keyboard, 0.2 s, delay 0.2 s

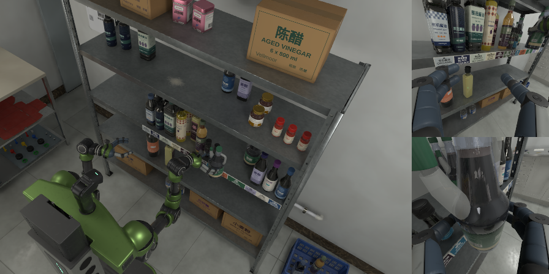R 158 1381 1055, 94 34 9, 9 0 -100, 75, tips 0 -45 145, 12 47 146, -12 47 147. L -338 1465 1213, 91 8 41, 41 1 -91, 74, tips 0 46 146, 12 -45 147, -12 -45 147. Base. Camera 2442, 6 74 67, 100 -8 0

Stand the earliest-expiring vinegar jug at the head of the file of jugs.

R> d27 w8 x15
